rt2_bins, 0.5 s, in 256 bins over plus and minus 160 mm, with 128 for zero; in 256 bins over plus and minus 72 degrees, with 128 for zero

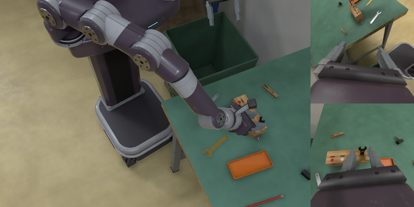R 588 214 103, 23 79 -57, 97 -16 17, 41. L 204 368 168, 72 -28 -63, -62 -66 -41, 94. Camera 786 -290 1005, -43 24 -87, 53 85 -3

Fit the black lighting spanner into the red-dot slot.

0 130 135 122 128 128 128 145 128 128 128 128 128 128 0
